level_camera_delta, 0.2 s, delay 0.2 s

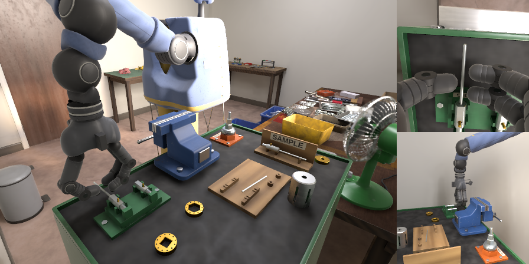R -212 333 400, 0 100 -1, 66 0 75, 12, tips 0 -18 158, 15 16 160, -15 17 160. Base. Camera 369, 0 42 91, 100 -1 0

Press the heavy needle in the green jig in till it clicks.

R469500527500500500499t500500500i500500500m500500500 B500500500
